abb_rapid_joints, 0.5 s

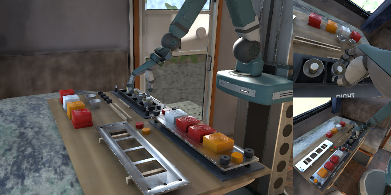R joints 13 14 134 -7 19, 518 -82 374, 10 18 -98, 88 -47 0, 40, tips 15 19 124, 24 74 125, 6 74 125. Torso joints 488. Base. Camera 941 862 681, -41 -86 -30, -90 43 0
MoveAbsJ [13.2,14.3,133.7,-6.7,19.0], vmax, fine, tool0;
g_MoveTo 39.5;
Set_thumb [15.0,19.3,124.0];
Set_index [24.2,73.7,125.0];
Set_middle [6.0,73.9,125.0];
Set_torso [487.5];
Set_base [0.0,0.0,0.0];

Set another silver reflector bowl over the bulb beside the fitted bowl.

MoveAbsJ [13.2,14.7,133.7,-7.2,19.0], vmax, fine, tool0;
g_MoveTo 37.0;
Set_thumb [16.0,19.3,124.0];
Set_index [24.2,72.7,125.0];
Set_middle [6.0,72.9,125.0];
Set_base [0.1,0.0,0.0];
